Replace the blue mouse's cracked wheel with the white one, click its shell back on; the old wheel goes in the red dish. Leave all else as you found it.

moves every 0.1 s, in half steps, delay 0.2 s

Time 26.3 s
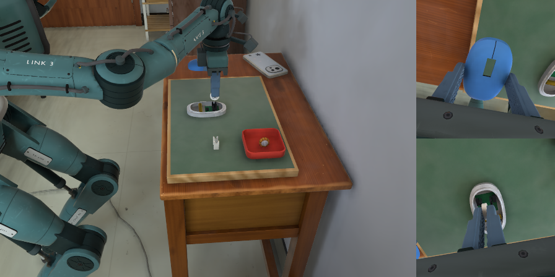C538 R508627450500600501507501400006e464581389 L503624485486599499507500400059e451570533

R499526498
R499524498
R500516500
R500508500
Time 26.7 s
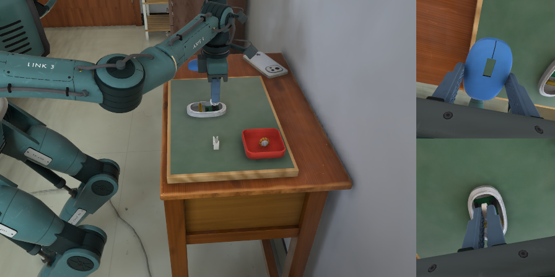C538 R508632450500600501507501400006e463584389 L503624485486599499507500400059e451570533

R500502500498500501516
hold
hold
hold
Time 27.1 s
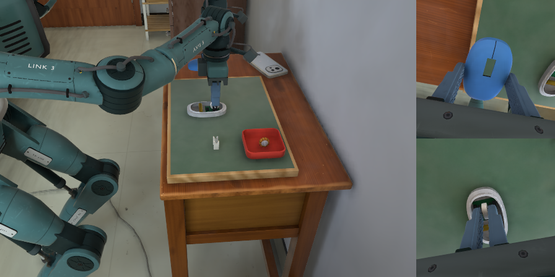C538 R508633450500600500507500400019e463584390 L503624486486599499507500400059e451570533

hold
hold
R500488500
R499474498500500500533
R499456483
